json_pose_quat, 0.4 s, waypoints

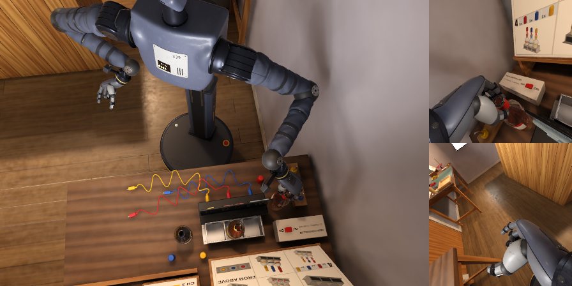R 220 -333 164, 82 3 -57, -20 -92 -35, 53, tips 15 0 124, 15 93 125, 6 43 74, -10 40 66, -22 39 59. L 335 556 204, 15 7 -99, -11 -99 -9, 21, tips 15 -27 125, 21 -64 126, 4 -62 125, -12 -58 122, -28 -59 109. Base. Camera 639 341 1350, -33 -11 -94, -36 93 2
{"right": {"position": [0.220, -0.333, 0.164], "rotation": [0.110, -0.868, 0.173, -0.453], "gripper": 0.053, "thumb": [0.015, 0.000, 0.124], "index": [0.015, 0.093, 0.125], "middle": [0.006, 0.043, 0.074], "ring": [-0.010, 0.040, 0.066], "little": [-0.022, 0.039, 0.059]}, "left": {"position": [0.335, 0.556, 0.204], "rotation": [0.040, -0.995, 0.056, -0.072], "gripper": 0.021, "thumb": [0.015, -0.027, 0.125], "index": [0.021, -0.064, 0.126], "middle": [0.004, -0.062, 0.125], "ring": [-0.012, -0.058, 0.122], "little": [-0.028, -0.059, 0.109]}, "base": [0.000, 0.000, 0.000]}

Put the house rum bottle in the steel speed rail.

{"right": {"little": [-0.021, 0.039, 0.059]}, "left": {"position": [0.336, 0.556, 0.222], "gripper": 0.004, "thumb": [0.018, -0.053, 0.116], "index": [0.020, -0.051, 0.122], "middle": [0.004, -0.055, 0.122], "ring": [-0.012, -0.057, 0.122]}}
